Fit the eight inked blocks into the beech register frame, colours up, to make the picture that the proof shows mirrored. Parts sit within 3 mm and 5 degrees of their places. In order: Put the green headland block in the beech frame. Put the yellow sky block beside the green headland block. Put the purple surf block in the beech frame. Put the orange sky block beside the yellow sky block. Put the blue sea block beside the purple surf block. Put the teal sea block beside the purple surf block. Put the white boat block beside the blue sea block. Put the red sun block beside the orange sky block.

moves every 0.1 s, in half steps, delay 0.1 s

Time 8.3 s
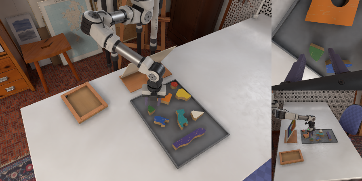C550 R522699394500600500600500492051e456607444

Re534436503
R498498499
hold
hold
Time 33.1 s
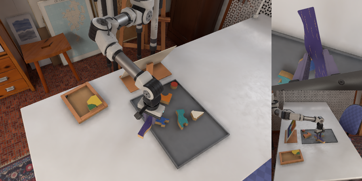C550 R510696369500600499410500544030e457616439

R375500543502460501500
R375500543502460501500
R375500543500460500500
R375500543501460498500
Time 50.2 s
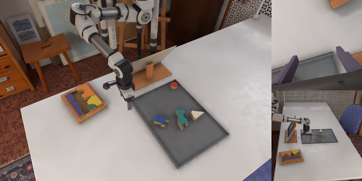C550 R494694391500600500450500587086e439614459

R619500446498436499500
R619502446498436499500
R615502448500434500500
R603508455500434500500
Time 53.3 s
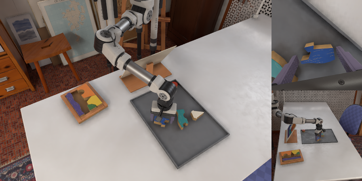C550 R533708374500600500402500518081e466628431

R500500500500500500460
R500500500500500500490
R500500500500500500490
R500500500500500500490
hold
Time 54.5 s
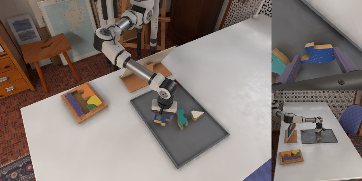C550 R532702374500600500401500515073e465625432

R437458512500454500500
R411474516502440501500e435496546
R396488521503434499500
R394496520501432498500
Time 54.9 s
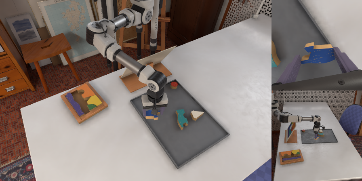C550 R516695378500600500403500477073e453623441

R393502521500432500500
R394500520500432500500
R394500520502432501500
R392500520500432500500
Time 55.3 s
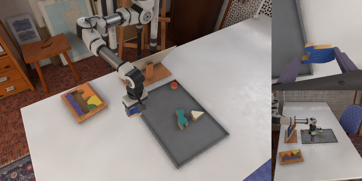C550 R494695382500600500425500434073e441624454

R393500521500432500500
R393500521500432500500
R394500520500432500500
R394502520500432500500
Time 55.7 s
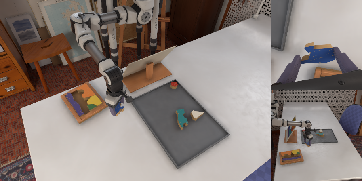C550 R472695387501600500463500407073e432625466

R394500520500432500500
R394500520500430500500
R392502520500430500500
R394504520499432502500
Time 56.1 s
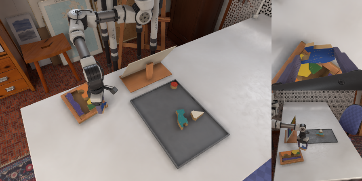C550 R451696391501600500511500401073e427627477

R405506517499432502500
R422508514500434500500
R442512512502444501500
R459514509502460501500
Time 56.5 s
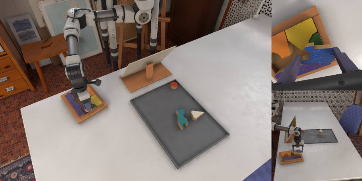C550 R434697394501600500553500415073e425629483

R478510505499478502500
hold
hold
hold
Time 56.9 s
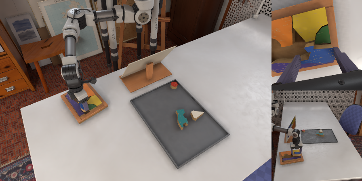C550 R431699395500600500561500421073e424630484

hold
R500504500
R500508500
R500510500
R500508500
R502508501
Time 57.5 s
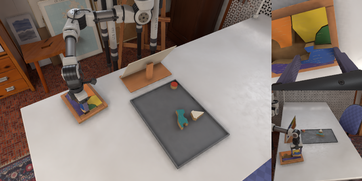C550 R431700395500600500561500421073e424630484

R502508501
R500512500
R500516500
R501520498
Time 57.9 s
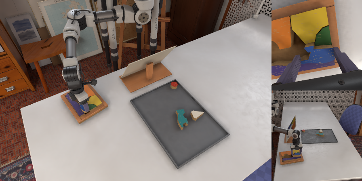C550 R431702395500600500561500421073e424632484

R501518498
R499514497
R498510499
R500506500
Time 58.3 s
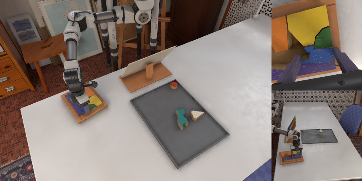C550 R431706395500600500561500421073e424633483

R500504500
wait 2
R500500500500500500510
R500500500500500500507
hold
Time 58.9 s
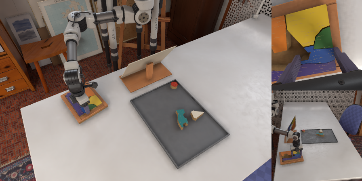C550 R431706395500600499561500421073e424633484

hold
hold
hold
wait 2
R501478498500502500500
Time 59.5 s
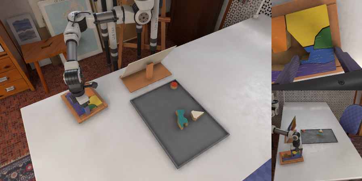C550 R431706395500600500561500421080e424633483

R508456498500506500500
R531444496500510500500
R561448494500514500517
R596464488500514500500
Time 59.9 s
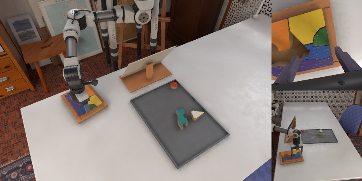C550 R435698394500600499557499418080e425628483

R620480487500514500500
R633494486501514498500e519496453
R634498484501514498500e523500446
R634500484500514500500e529502437
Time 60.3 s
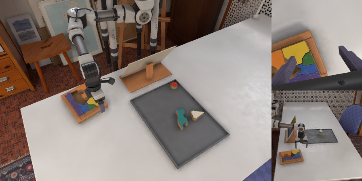C550 R459694391500600500548500412097e429626474

R634498484500514500500
R635500487500514500500
R633502486501514498500
R634500484500514500500
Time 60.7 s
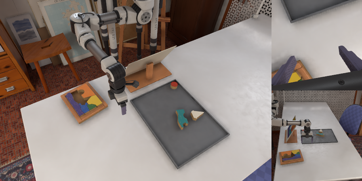C550 R487694388500600500539500408097e437625459

R634500484500516500500
R635500487498514499500
R633500486499514497500
R633500486500514500500
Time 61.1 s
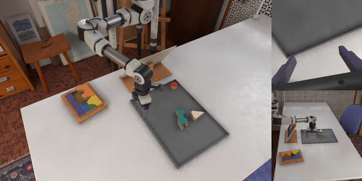C550 R514694385500600500529500404097e450625443

R634500484500514500500
R634500484500514500500
R631502485498514499500
R616508487498514499500
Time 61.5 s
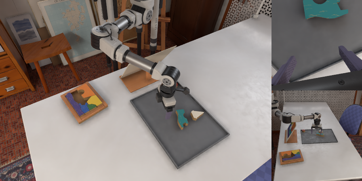C550 R541694381500600501519501402097e470626430

R597514489498514499500
R572520492498512499500
R549522494498508499500
R524516496500504500500
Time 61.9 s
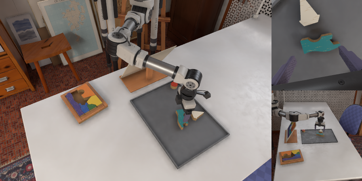C550 R560697379500600500510500400097e484628424

hold
hold
hold
R494520501
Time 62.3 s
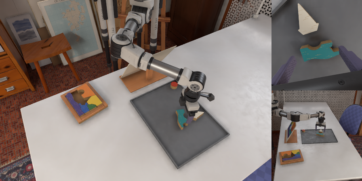C550 R562698379500600500509500400097e485629423

R492538502
R492544502
R497532501
R500522500
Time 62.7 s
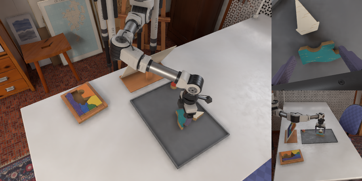C550 R560705379500600500509500400097e484632424

R501514498
R500508500
hold
R500500500
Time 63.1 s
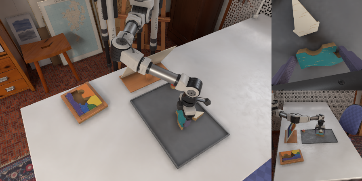C550 R561708379500600500509500400097e484633423

R498500499500500500460
R500500500500500500460
R500500500500500500460
R500500500500500500460
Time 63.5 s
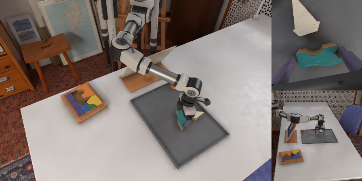C550 R561708379500600500509500400085e484633423

R500500500500500500490
R500500500500500500490
R500500500500500500490
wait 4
R500478500
R496454500
R472440506500498500500
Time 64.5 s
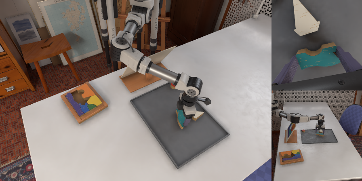C550 R560704379500600500509500400085e484631424

R445446515500494500500
R409464522500490500500
R383482529501488498500
R368496534503486499500e389500561
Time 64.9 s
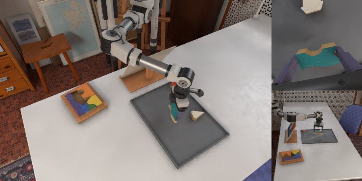C550 R544696383500600499515499401085e468626431

R367500536502486501500
R367500536502486501500
R367500533500486500500
R367500533500486500500
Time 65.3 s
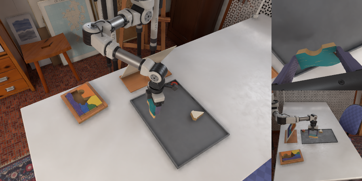C550 R517696391500600500525500403085e447625447

R367500533502486501500
R367500533502486501500
R368500534500486500500
R368500534500486500500
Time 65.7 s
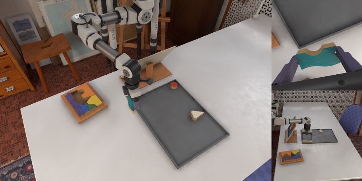C550 R490696398501600500535499406085e432625466

R367500533502486501500
R367500533502486501500
R368500534500486500500
R368500534500486500500
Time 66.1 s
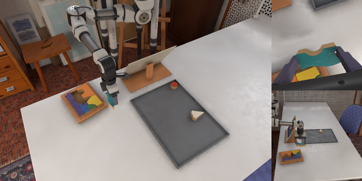C550 R463696405501600500544500410085e424624486

R368500534500486500500
R367502533501486503500
R370502532499486502500e491510558
R383506529500486500500e493516548
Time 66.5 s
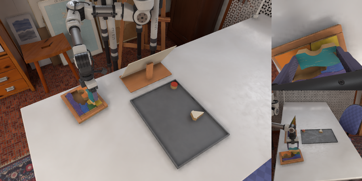C550 R436696412500600500553500415085e421626500

R403508525500486500500
R426512519501488503500
R446514513501492503500
R472512506
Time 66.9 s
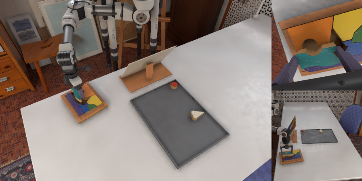C550 R419698417500600500560500420085e421628506

R491506503
R499500502500500500500
R500498500
hold
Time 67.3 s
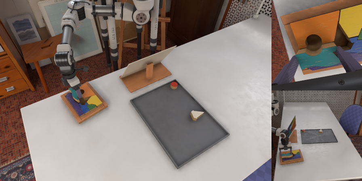C550 R418699417500600500560500420085e421628506

hold
R501504498
R500506496
R499508497
R501506498
